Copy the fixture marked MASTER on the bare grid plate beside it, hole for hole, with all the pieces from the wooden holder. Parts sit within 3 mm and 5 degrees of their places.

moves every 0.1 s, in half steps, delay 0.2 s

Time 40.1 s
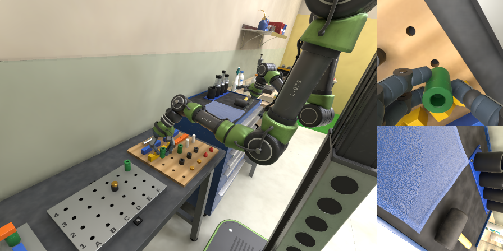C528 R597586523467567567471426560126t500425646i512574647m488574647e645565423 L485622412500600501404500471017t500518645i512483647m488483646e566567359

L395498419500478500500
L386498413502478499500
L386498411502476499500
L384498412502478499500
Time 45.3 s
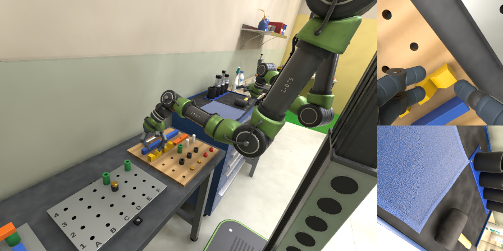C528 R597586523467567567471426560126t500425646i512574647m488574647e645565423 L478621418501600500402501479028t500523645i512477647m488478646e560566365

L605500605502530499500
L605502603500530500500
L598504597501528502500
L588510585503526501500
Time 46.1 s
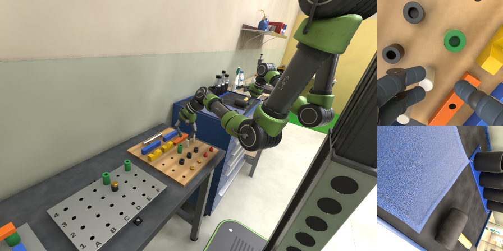C528 R597586524467567567471426560126t500425646i512574647m488574647e645565423 L511623452500600500401500513028t500523645i512477647m488478646e565566371

hold
hold
L501510497
L501522496
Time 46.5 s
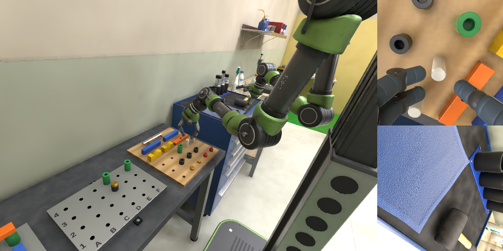C528 R597586524467567567471426560126t500425646i512574647m488574647e645565423 L514624455500600500401500516028t500523645i512477647m488478646e565565372

L501544496
L501558496
L501558497
L501548497500500500500
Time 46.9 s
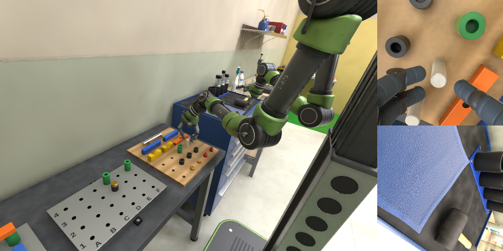C528 R597586524467567567471426560126t500425646i512574647m488574647e645565423 L514630455500600500401500516028t500523645i512477647m488478646e565565372

L501528497
hold
hold
hold
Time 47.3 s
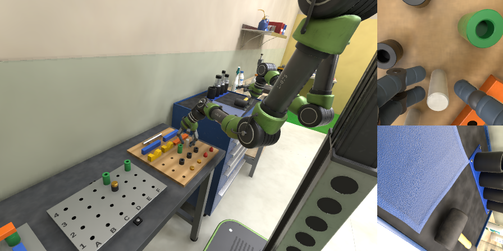C528 R597586524467567567471426560126t500425646i512574647m488574647e645565423 L514636455500600500401500516028t500523645i512477647m488478646e564565373

Lt500497500i500504500m500504500
Lt500496500i500505500
Li500505500m500504500
Lt500496500i500505500m500505500
Lt500496500i500505500
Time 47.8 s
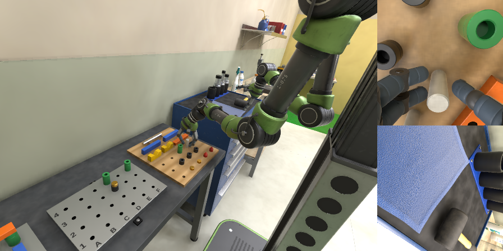C528 R597586524467567567471426560126t500425646i512574647m488574647e645565423 L514636455500600500401500516022t500520645i512481647m488481646e564565373

Lt500496500i500505500m500505500
Lt500496500i500505500m500505500
Lt500496500i500505500m500505500
Lt500501500i500501500m500505500
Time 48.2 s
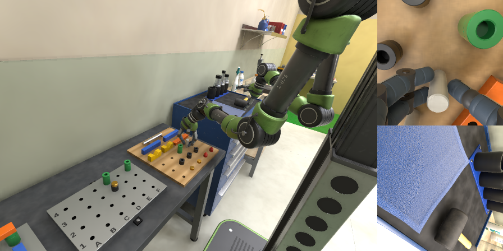C528 R597586524467567567471426560126t500425646i512574647m488574647e645565423 L514636455500600500401500516013t500516645i512486647m488486646e564565373

Lt500499500i500502499m500501500
Lt500495498i500505498m500503498
Lt500491496i500507497m500504497
Lm500505498
Lt500492497i500507497m500505498
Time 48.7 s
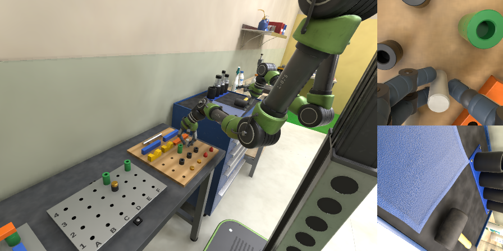C528 R597586524467567567471426560126t500425646i512574647m488574647e645565423 L514636455500600500401500516009t500514645i512488647m488489646e564565373

hold
Lm500506498
hold
hold
L502488499
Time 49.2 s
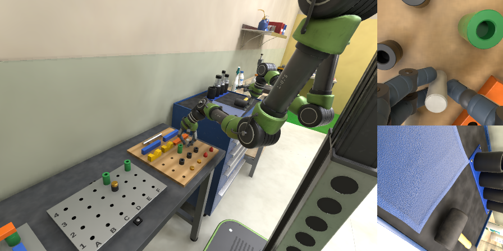C528 R597586524467567567471426560126t500425646i512574647m488574647e645565423 L514636455500600500401500516008t500514644i512488647m488489646e564565373

L502474499
L502448499
L501428497i500508497
L499416496t500492497
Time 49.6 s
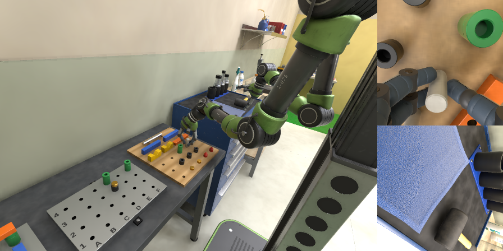C528 R597586524467567567471426560126t500425646i512574647m488574647e645565423 L514635455500600500401500516008t500514644i512488647m488489646e565565373

L494418489500498500500
L479438471499494498500
L465460449499488498500
L442482421499480498500
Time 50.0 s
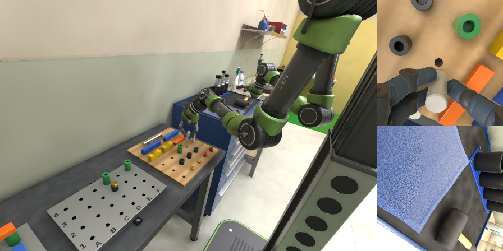C528 R597586524467567567471426560126t500425646i512574647m488574647e645565423 L514622454500600500401500516008t500514644i512488647m488489646e565566372

L425492397500474500500
L411498381500470500500
L407498372500468500500
L405498370500466500500
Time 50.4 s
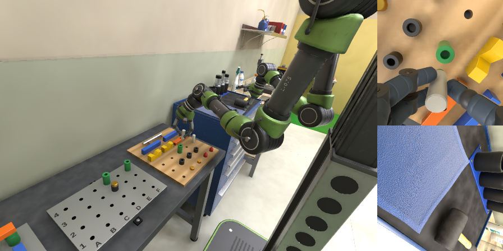C528 R597586524467567567471426560126t500425646i512574647m488574647e645565423 L505617443501600500400501506008t500514644i512488647m488489646e565566367

L404498369498466501500
L404500369498466501500
L404500369498466501500
L404500369498466501500
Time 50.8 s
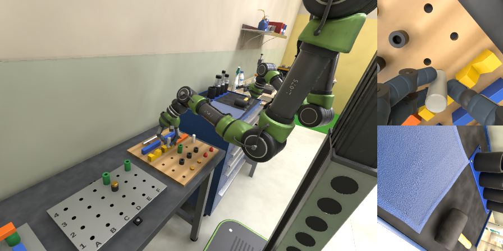C528 R597586523467567567471426560126t500425646i512574647m488574647e645565423 L489617421502600501401502486008t500514644i512488647m488489646e565567361

L403498371500466500500
L403498371500468500500
L404498369498466501500
L404498369498466501500
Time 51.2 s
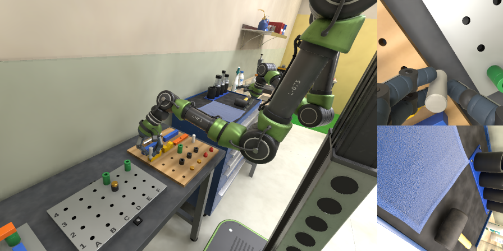C528 R597586523467567567471426560126t500425646i512574647m488574647e645565423 L472617399502600501406502467008t500514644i512488647m488489646e561567360

L404498369498466501500
L403498371500468500500
L403500371498468501500
L402508369498466501500
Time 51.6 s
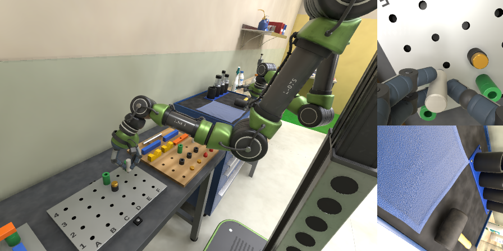C528 R597586523467567567471426560126t500425646i512574647m488574647e645565423 L455618377503600502414503449008t500514644i512488647m488489646e552565360

L405518370498466501500
L413534380501468502500
L423544396501474502500
L442542421499480503500
